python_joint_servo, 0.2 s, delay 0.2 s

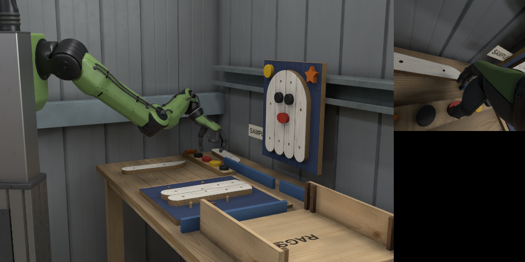R joints 29 41 70 -96 74, 491 -580 66, -3 1 -100, -7 -100 -1, 61, tips 15 9 124, 24 85 125, 7 85 125, -10 40 66. Torso joints 739. Base. Camera -1332 -673 486, 98 8 -19, 8 -100 0
arm.servo_j([0.501, 0.720, 1.217, -1.672, 1.285])
arm.gripper.move(0.061)
arm.move_thumb(0.015, 0.009, 0.124)
arm.move_index(0.024, 0.085, 0.125)
arm.move_middle(0.007, 0.085, 0.125)
arm.move_ring(-0.010, 0.040, 0.066)
torso.move(0.739)
base.move(0.000, 0.000, 0.000)

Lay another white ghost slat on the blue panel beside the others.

arm.servo_j([0.720, 0.695, 0.834, -1.291, 0.930])
arm.gripper.move(0.062)
arm.move_middle(0.006, 0.085, 0.126)
